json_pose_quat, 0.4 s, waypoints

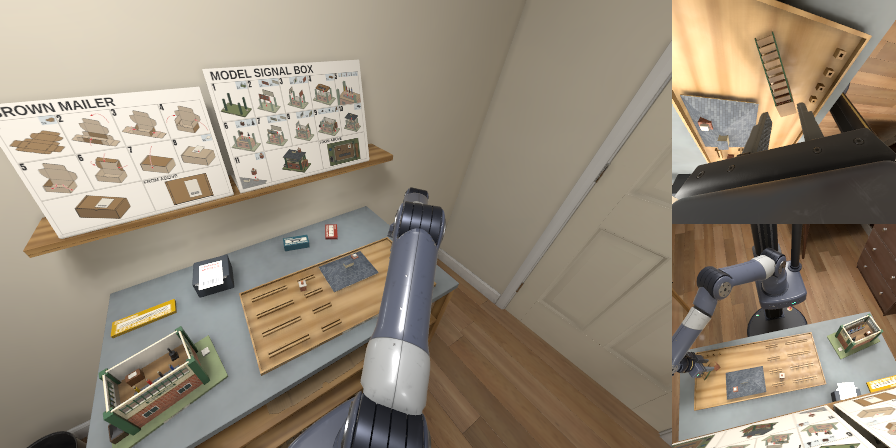R 456 -408 95, -18 31 -93, -88 -48 1, 39. Base. Camera 16 109 755, 68 -39 -62, -50 -87 0
{"arm": {"position": [0.456, -0.408, 0.095], "rotation": [0.088, -0.846, 0.502, 0.159], "gripper": 0.039}, "base": [0.000, 0.000, 0.000]}

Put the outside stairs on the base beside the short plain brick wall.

{"arm": {"position": [0.453, -0.410, 0.068], "rotation": [0.092, -0.848, 0.497, 0.160]}}
